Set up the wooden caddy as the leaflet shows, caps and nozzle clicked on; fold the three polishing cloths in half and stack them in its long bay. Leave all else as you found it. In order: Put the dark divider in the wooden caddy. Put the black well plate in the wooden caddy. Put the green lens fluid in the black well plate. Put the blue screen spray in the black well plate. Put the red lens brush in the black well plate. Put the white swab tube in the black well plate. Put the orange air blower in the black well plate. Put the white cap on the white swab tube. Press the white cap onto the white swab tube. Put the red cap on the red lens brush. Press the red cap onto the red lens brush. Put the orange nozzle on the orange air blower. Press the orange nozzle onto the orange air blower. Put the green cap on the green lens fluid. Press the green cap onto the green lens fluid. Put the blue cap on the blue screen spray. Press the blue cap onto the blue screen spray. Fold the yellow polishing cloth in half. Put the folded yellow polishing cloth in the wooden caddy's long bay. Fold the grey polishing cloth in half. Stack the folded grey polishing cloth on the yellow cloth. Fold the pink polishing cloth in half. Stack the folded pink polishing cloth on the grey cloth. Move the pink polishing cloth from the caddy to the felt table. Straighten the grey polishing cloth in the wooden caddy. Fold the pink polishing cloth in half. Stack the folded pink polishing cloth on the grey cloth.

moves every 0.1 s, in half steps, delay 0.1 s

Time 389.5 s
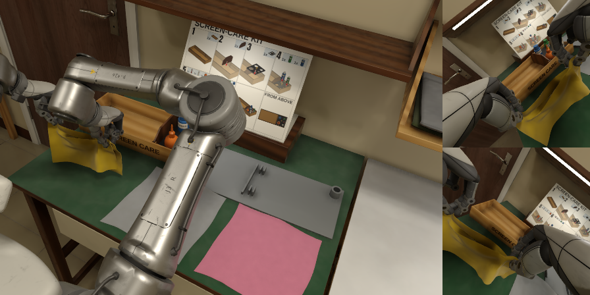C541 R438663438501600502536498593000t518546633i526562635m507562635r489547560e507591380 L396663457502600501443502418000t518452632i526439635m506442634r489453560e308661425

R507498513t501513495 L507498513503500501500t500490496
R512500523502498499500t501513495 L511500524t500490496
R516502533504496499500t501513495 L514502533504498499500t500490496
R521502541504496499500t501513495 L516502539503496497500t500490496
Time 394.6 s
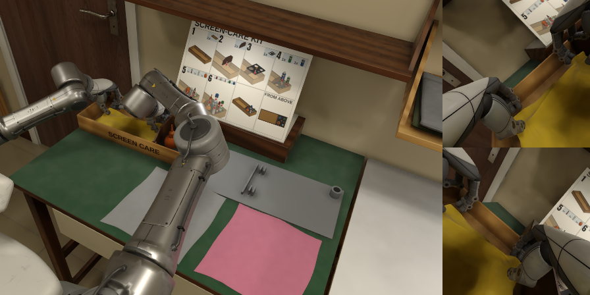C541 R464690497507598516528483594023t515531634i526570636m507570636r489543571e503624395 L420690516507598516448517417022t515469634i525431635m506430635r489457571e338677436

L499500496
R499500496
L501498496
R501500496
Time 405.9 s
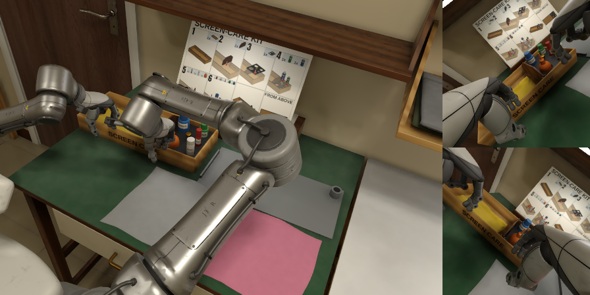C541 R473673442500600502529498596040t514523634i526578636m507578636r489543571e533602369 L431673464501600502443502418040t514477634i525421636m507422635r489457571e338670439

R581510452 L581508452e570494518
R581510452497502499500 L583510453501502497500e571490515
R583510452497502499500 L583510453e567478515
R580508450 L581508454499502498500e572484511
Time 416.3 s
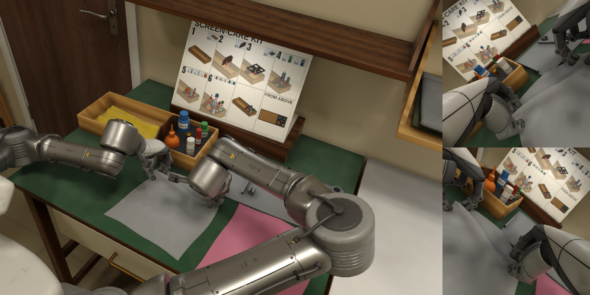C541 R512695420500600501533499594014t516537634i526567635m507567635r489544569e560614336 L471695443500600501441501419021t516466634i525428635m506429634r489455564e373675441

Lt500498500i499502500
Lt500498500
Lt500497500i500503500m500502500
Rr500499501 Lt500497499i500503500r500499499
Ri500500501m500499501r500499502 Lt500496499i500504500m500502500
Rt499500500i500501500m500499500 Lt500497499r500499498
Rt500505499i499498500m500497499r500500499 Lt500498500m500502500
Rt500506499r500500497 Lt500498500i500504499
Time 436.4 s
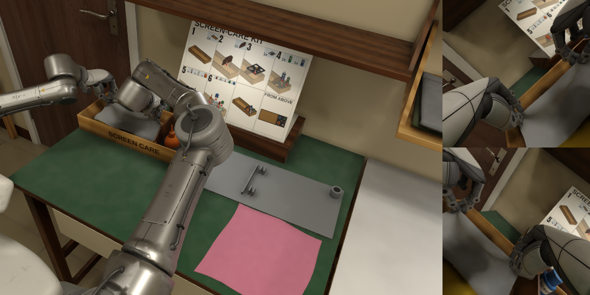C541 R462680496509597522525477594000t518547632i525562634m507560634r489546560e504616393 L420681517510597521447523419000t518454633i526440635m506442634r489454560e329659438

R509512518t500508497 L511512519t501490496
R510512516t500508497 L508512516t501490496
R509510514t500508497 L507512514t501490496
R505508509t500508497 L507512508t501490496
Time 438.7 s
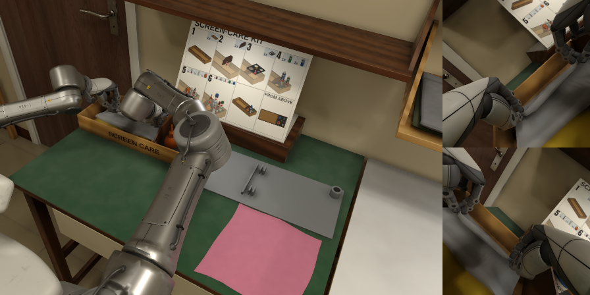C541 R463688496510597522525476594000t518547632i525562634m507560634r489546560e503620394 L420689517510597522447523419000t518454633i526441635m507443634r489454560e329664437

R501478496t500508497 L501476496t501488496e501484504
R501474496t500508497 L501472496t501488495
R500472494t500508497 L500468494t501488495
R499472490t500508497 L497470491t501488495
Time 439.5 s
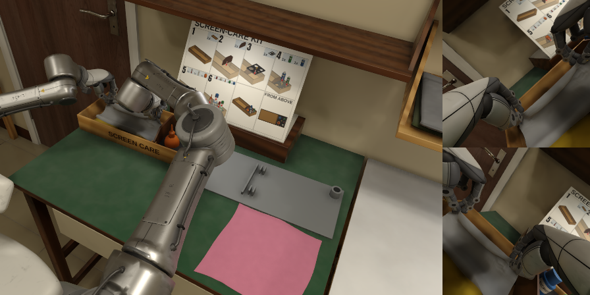C541 R462679493509597521525477594000t518547632i525562634m507560634r489546560e505615392 L419679514510597521447523419000t518454634i526441635m507443634r489454560e327658437

R491478475496500501500t500508497 L489476474t501488495
R491478474t500508497 L491478474496500501500t501488495
R491482474496500501500t500508497 L490480472496500501500t501488495
R490486472496500501500t500508497 L489484470496500501500t501488495
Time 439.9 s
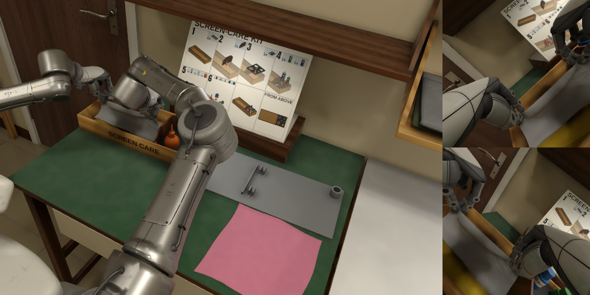C541 R459674488508598519525479595000t518547632i525562634m507560634r489546560e506610390 L417674509508598519446520418000t518454634i526441636m507443634r489454560e324654436

R489490470496500501500t500508497 L489488470496500501500t501488496
R489494470496500501500t500508497 L490492472496500501500t501488496
R490498472496500501500t500508497 L488494472497500503500t501488496
R491502474t500508497 L491498474t501488495
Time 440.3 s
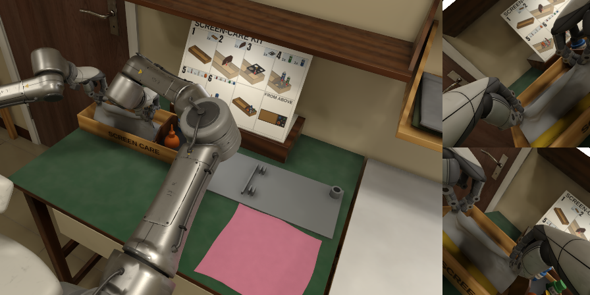C541 R457673483508598517525482595000t518547632i525562634m507560634r489546560e507608389 L414673503508598517446518418000t518453634i526441636m507443634r489454560e321653435

R491504475t500508497 L491502475498500501500t501488495
R492506477t500508497 L493504479t501488495
R493508481t500508497 L494504483t501488495
R497506484t500508497 L495502487t501488495
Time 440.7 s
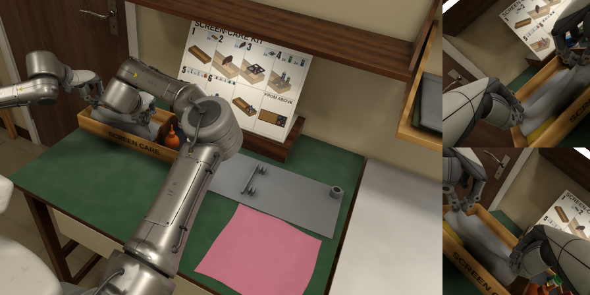C541 R455675478507598516525482595000t518547632i525562634m507560634r489546560e508607388 L412674499507598516446517418000t518454634i526441635m507443634r489454560e317653433

R498504488t500508497 L498500488t501488496
Rt500508497 L499498492t501488496
Rt500508497 Lt501488496
Rt500508497 Lt501488495
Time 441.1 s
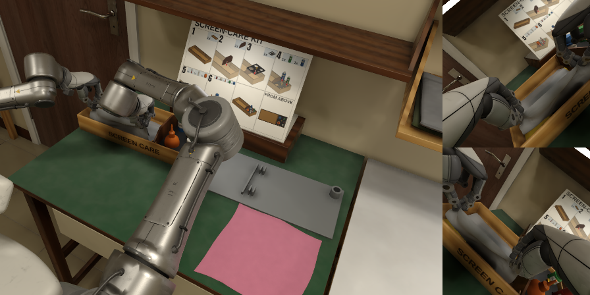C541 R454676477507598516525483595000t518547632i525562634m507560634r489546560e508607388 L412674498507598516446517417000t518454634i526441636m507443634r489454560e316653432

Rt500508497 Lt501488495
Rt500508497 L501498497t501488495
R503498501t500508497 L503498501t501488495
R505500509t500508497 L505500509502500499500t501488496
R508500516502500499500t500508497 L509502518t501488496
R512500521504500499500t500508497 L512502521504500499500t501488496
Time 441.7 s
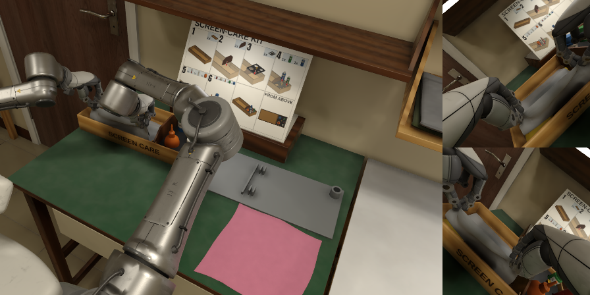C541 R455676478507598516525483595000t518547632i525562634m507560634r489546560e507608388 L412675499507598516446518418000t518454634i526441635m507443634r489454560e318654433

R512502523504500499500t500508497 L513502525t501488495
R513504525504500499500t500508497 L513506525504500499500t501488495
R511506526504500499500t500508497 L511508526504500499500t501488495
R511508524504500499500t500508497 L513512525504500499500t501488495
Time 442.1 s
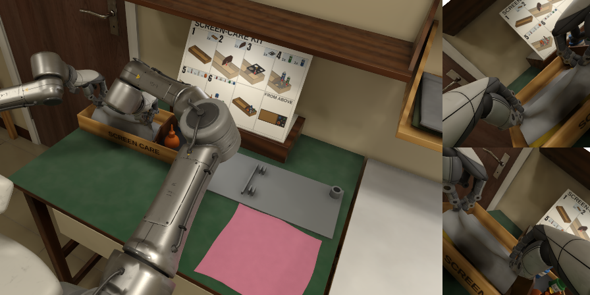C541 R457677484509598518525480595000t518547632i525562634m507560634r489546560e506610390 L415676505508598518446520418000t518454634i526441636m507443634r489454560e321656435

R512512523504500499500t500508497 L513512525506500498500t501488495e517512507
R512514523506500500500t500508497 L512514523t501488496e517510507
R511514519t500508497 L512516521504500499500t501488496
R510516518504500499500t500508497 L510518518504500499500t501488496
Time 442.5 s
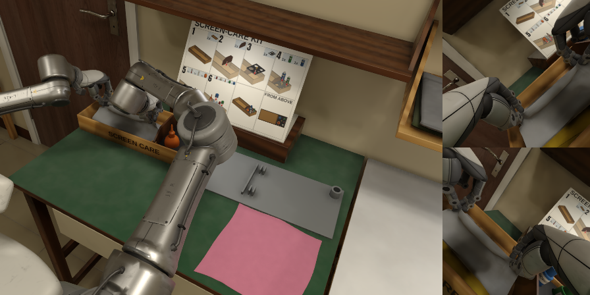C541 R460680490509597521524477594000t518547632i525562634m507560634r489546560e505614391 L417679511509597520447522418000t518454634i526441635m507443634r489454560e325658436

R510516516t500508497 L508518516t501488495
R508516512t500508497 L507518513t501488495
R507516508t500508497 L506518511t501488495
R505516507t500508497 L505516507t501488495
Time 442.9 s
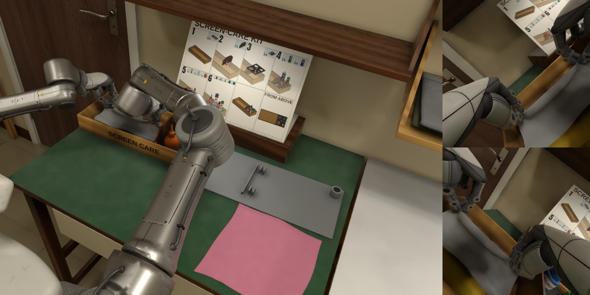C541 R461684493510597522524477594000t518547632i525562634m507560634r489546560e504617393 L419684515510597522447523419000t518454634i526441635m507443634r489454560e327660437

R504512505t500508497 L504514505t501488496
R503508501t500508497 L503510503t501488496
R502502499t500508497 Lt501488496
Rt500508497 Lt501488495
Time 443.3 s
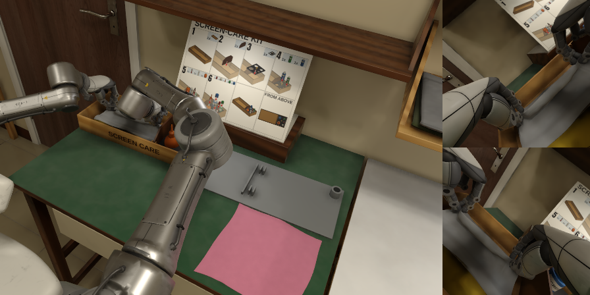C541 R462687495510597522524476594000t518547632i525562634m507560634r489546560e504619393 L420687516510597522447523419000t518454634i526441636m507443634r489454560e328662437

R501498497t500508497 Lt501488495
R501498497t500508497 L501498497t501488495
Rt500508497 Lt501488495
R501498496t500508497 Lt501488496
R500500494t500508497 L500500494t501488496
R500504494498500501500t500508497 L497502492498500501500t501488496
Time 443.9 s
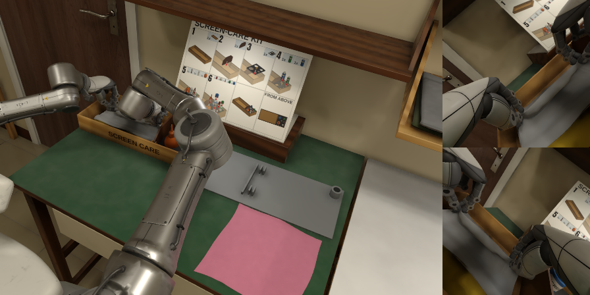C541 R462687495510597522524476594000t518547632i525562634m507560634r489546560e504619393 L420687516510597522447524419000t518454634i526441635m507443634r489454560e328662437

R497506492496500501500t500508497 L497504491496500501500t501488495
R497508491494500502500t500508497 L499506492494500502500t501488495
R499508490495500504500t500508497 L499508490495500504500t501488495
R499508490497500503500t500508497 L499506490495500504500t501488495
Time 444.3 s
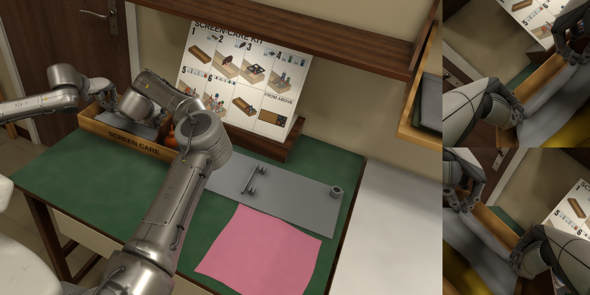C541 R461689493509598519525479595000t518547632i525562634m507560634r489546560e504620394 L419689515509598519447521418000t518454634i526441636m507443634r489454560e328662437

R499506490496500501500t500508497 L497506491t501488496
R499506490496500501500t500508497 L497504492496500501500t501488496
Rt500508497 L498502494t501488496
R501502496498500501500t500508497 L501500496t501488495
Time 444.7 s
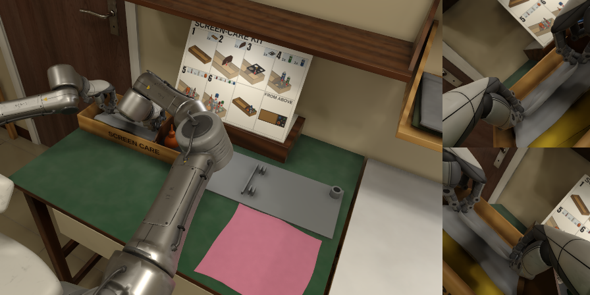C541 R461690492507598517525482595000t518547632i525562634m507559634r489546560e504621394 L418690513507598516446517418000t518454634i526441636m507443634r489454560e327662437

Rt500508497 Lt501488495
Rt500508497 Lt501488495
Rt500508497 Lt501488495
Rt500508497 Lt501488495
R502498499t500508497 L502496499t501488496
R503498501502500499500t500508497 L503498501t501488496
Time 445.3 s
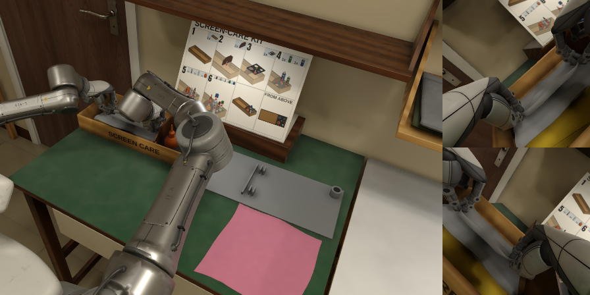C541 R461691492507598516525483595000t518547632i525562634m507559634r489546560e504621394 L418691513507598516446517417000t518454633i526441635m507443634r489454560e327662436

R503498503t500508497 L503498503502500499500t501488496
R504498505504500499500t500508497 L504498505504500499500t501488495
R506498506t500508497 L504498505504500499500t501488495
R506498506504500499500t500508497 L505498507504500499500t501488495
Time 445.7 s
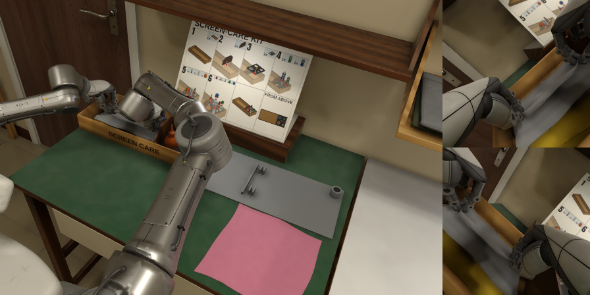C541 R461691493508598517525481595000t518547632i525562634m507559634r489546560e504621394 L419691514508598517446519418000t518454634i526441635m507443634r489454560e328663437

R505500507t500508497 L505498507504500499500t501488495
R505500507504500499500t500508497 L505498507504500499500t501488496
R505498507504500499500t500508497 L505500507504500499500t501488496
R505498507504500499500t500508497 L505498507504500499500t501488496
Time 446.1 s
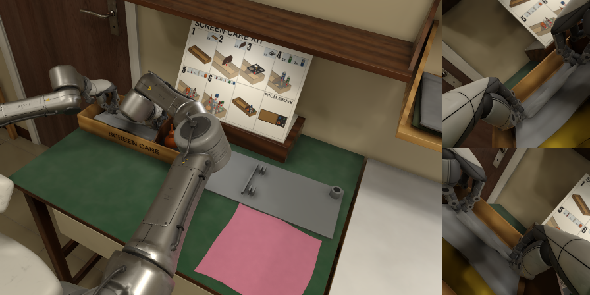C541 R462691495509598519525479595000t518547632i525562634m507559634r489546560e503622394 L420691516509598519446521418000t518454634i526441635m507443634r489454560e329663437

R505498507504500499500t500508497 L505498507504500499500t501488495
R504500505504500499500t500508497 L504498505t501488495
R503498503t500508497 L503498503502500499500t501488495
R503498501502500499500t500508497 L503498501t501488495
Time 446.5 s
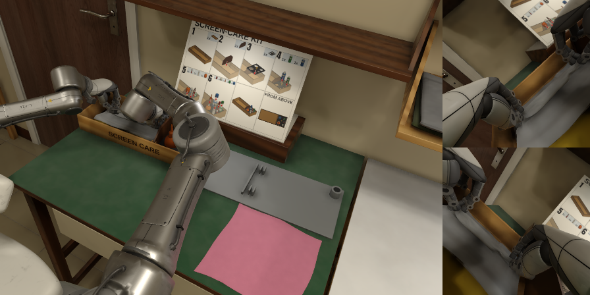C541 R463691497510597521524477594000t518547632i525562634m507559634r489546560e503622395 L420691518509597521447523419000t518454634i526441635m507443634r489454560e330664437

Rt500508497 L502498499502500499500t501488496
R502498499t500508497 Lt501488496
Rt500508497 Lt501488496
Rt500508497 Lt501488495
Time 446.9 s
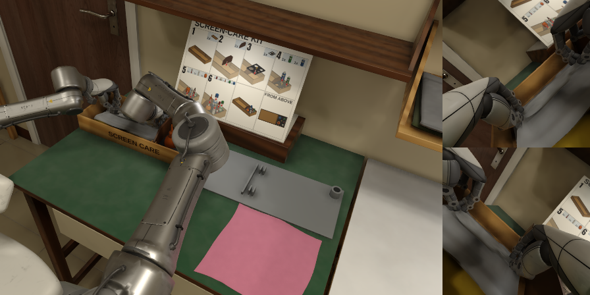C541 R463691498510597522524476594000t518547632i525562634m507559634r489546560e502623395 L421691519510597522447524419000t518454634i526441635m507443634r489454560e330664437

Rt500508497 Lt501488495
Rt500505498i500497499m499498499r500500501 Lt500492497i498506498m499503499r500500501
Rt499496500i500501500m500503500r500498505 Lt499502499i499499499m500496500r500502505
Rt498487502i500506501m500508502r500498508 Lt498511501i500492500m500490501r500503508
R501496496t497486502i500507501m500509502r500500507 L501496497t498513501i500491500m500489501r500501506
Rr500499506 Lt498512501i500492501r500501506
